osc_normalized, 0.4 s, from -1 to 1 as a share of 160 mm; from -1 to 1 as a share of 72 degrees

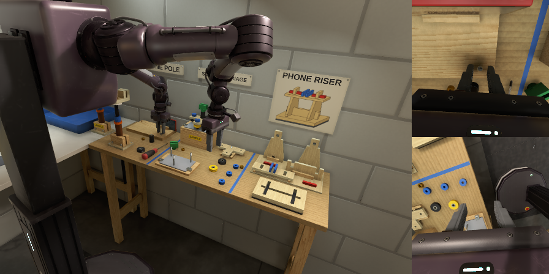R 402 -300 211, 0 0 -100, -100 5 0, 50. L 601 202 47, 0 0 -100, 9 -100 0, 25. Base. Camera -292 -740 649, 74 51 -44, 59 -81 5

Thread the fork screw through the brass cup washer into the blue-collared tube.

[0.000, 0.000, 0.000, 0.000, 0.000, 0.000, 0.10, 0.003, 0.007, -0.044, 0.000, 0.000, 0.000, 1.00, 0.000, 0.000, 0.000]
